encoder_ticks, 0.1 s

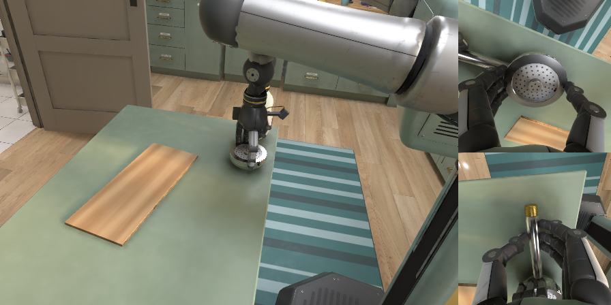R joints 104 34 -128 112 -58 1 -26, 469 -188 820, -1 0 -100, -98 -18 1, 16, tips 0 -18 144, 23 15 146, 0 15 146, -23 15 146. L joints 98 3 -111 99 -69 4 121, 442 -36 845, 1 1 -100, -43 90 1, 99, tips 0 60 145, 23 -52 146, 0 -57 147, -23 -52 146. Torso joints 702. Base. Camera 243 717 1364, 27 -78 -56, -93 -36 6
3236,2429,594,3317,1384,2059,1750,16,0,-18,144,23,15,146,0,15,146,-23,15,146,3158,2083,786,3177,1259,2091,3425,99,0,60,145,23,-52,146,0,-57,147,-23,-52,146,702,0,0,2048

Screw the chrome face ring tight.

3236,2429,594,3318,1385,2058,1752,1,0,8,131,23,-2,139,0,0,140,-23,0,140,3180,2073,759,3181,1287,2111,3212,84,0,23,143,23,-31,145,0,-36,147,-23,-30,145,702,0,0,2048
